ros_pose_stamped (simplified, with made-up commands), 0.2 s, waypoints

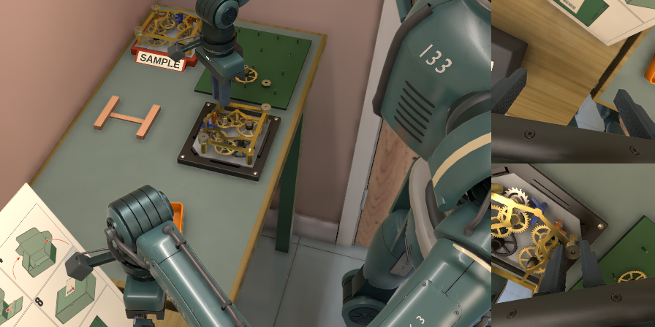R 395 -328 65, -2 0 -100, 56 -83 -2, 18. L 456 205 137, 0 0 -100, 0 -100 0, 110. Base. Camera 331 665 940, 1 -68 -73, -100 -3 1
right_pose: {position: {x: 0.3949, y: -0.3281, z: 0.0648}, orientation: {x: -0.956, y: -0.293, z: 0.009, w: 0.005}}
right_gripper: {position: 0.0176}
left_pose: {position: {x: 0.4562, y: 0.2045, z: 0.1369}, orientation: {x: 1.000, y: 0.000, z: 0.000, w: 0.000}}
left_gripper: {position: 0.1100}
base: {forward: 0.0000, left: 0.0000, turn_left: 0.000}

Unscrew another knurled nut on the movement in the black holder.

right_pose: {position: {x: 0.3949, y: -0.3281, z: 0.0647}, orientation: {x: -0.847, y: -0.531, z: 0.008, w: 0.011}}
right_gripper: {position: 0.0000}
left_pose: {position: {x: 0.4562, y: 0.2045, z: 0.1370}, orientation: {x: 1.000, y: 0.000, z: 0.000, w: 0.000}}
base: {forward: -0.0002, left: -0.0001, turn_left: 0.000}
